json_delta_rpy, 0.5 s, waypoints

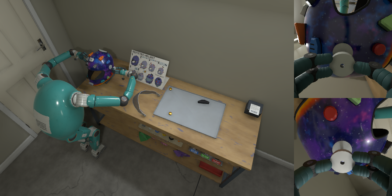R 564 -174 997, 0 100 0, -92 0 38, 30, tips 0 -26 130, 12 21 131, -12 22 130. L 566 162 997, -1 -100 -3, 0 3 -100, 30, tips 0 24 129, 12 -23 131, -12 -23 131. Base. Camera -420 -1156 2211, 52 33 -79, 48 -87 -5

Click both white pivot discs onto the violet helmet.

{"right": {"position": {"x": 0.4, "y": 19.9, "z": -1.3}, "rotation": {"roll": -0.2, "pitch": 0.1, "yaw": -0.2}, "grip": 0.12, "thumb": {"thumb_x": 0.0, "thumb_y": 14.9, "thumb_z": -7.3}, "index": {"index_x": 0.0, "index_y": -11.0, "index_z": -5.1}, "middle": {"middle_x": 0.0, "middle_y": -12.0, "middle_z": -5.0}}, "left": {"position": {"x": -1.2, "y": -19.2, "z": -1.2}, "rotation": {"roll": 0.0, "pitch": 0.0, "yaw": 1.3}, "grip": 0.12, "thumb": {"thumb_x": 0.0, "thumb_y": -13.8, "thumb_z": -7.8}, "index": {"index_x": 0.0, "index_y": 11.9, "index_z": -4.6}, "middle": {"middle_x": 0.0, "middle_y": 10.2, "middle_z": -3.4}}, "base": {"forward": 0.0, "left": -0.2, "turn_left": 0.0}}
